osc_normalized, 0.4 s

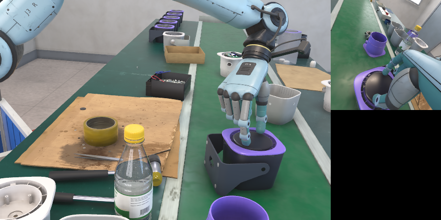R 644 576 118, 17 4 -98, 21 -98 0, 35, tips 23 16 148, 25 90 149, 6 48 76, -12 49 68, -26 49 62. Camera 1038 7 448, -71 58 -40, 62 79 5

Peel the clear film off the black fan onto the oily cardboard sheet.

[0.008, -0.006, -0.001, -0.007, -0.001, 0.356, 0.35, 0.003, -0.006, 0.000, -0.006, 0.004, -0.007, 0.000, 0.000, 0.000, 0.000, 0.000, 0.000, 0.000, 0.000, 0.000]
